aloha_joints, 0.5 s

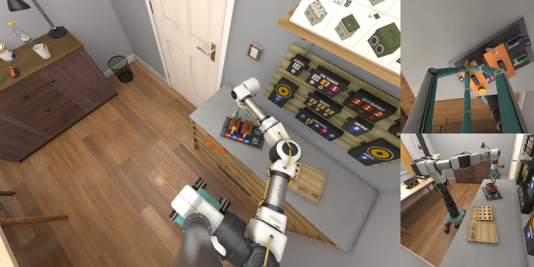R joints 91 -9 -94 60 91 -86 -159, 630 182 105, 0 0 -100, -68 -74 0, 9, tips 0 -11 200, 9 6 199, -9 5 199. Torso joints 364. Base. Camera 51 36 1045, 31 26 -92, 63 -77 0
[1.584, -0.155, -1.647, 1.040, 1.592, -1.499, -2.776, 0.05, 0.000, -0.011, 0.200, 0.009, 0.006, 0.199, -0.009, 0.005, 0.199, 0.364, 0.000, 0.000, 0.000]

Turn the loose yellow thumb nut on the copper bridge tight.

[1.578, -0.155, -1.654, 1.037, 1.590, -1.487, -1.884, 0.05, 0.000, -0.011, 0.200, 0.009, 0.005, 0.199, -0.009, 0.005, 0.199, 0.363, 0.000, 0.000, 0.000]
